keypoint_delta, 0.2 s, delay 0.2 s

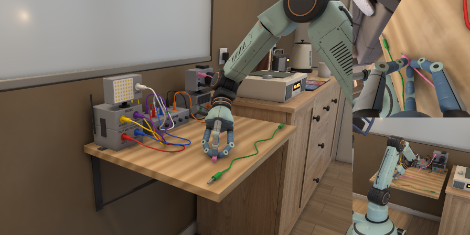R 113 336 785, -19 71 -68, 18 70 69, 8, tips 0 -17 147, 9 2 143, -9 2 143. Base. Camera 348, 0 28 96, 100 0 0

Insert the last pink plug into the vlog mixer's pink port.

R501482503501506506498496496t500500500i493500497m510498495 B500500500
